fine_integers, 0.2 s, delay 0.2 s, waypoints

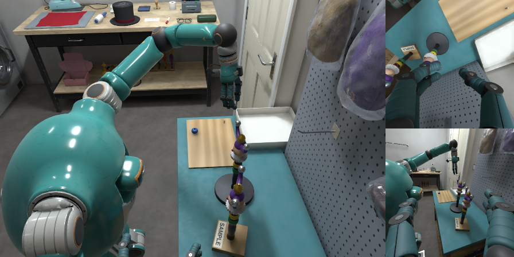R 266 -306 411, 32 95 -7, 94 -31 13, 126, tips 0 -75 146, 12 74 147, -12 74 147. L 508 220 376, 18 -11 -98, 54 84 1, 35, tips 0 26 146, 12 -26 146, -12 -25 147. Base. Camera 323 -564 934, 4 76 -65, 100 -6 -1
26631,-30603,41051,-14576,-11990,-14868,12610,0,-7490,14558,1151,7363,14674,-1151,7363,14674,50838,21998,37560,8314,28101,-805,3461,0,2640,14551,1151,-2556,14644,-1151,-2505,14684,0,0,0

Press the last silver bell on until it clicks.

26676,-30687,40988,-14589,-11939,-14934,12610,0,-7487,14559,1151,7361,14675,-1152,7360,14675,49775,25328,37955,6983,26869,-1344,3481,0,2600,14559,1151,-2567,14638,-1151,-2516,14678,-13,1,-5
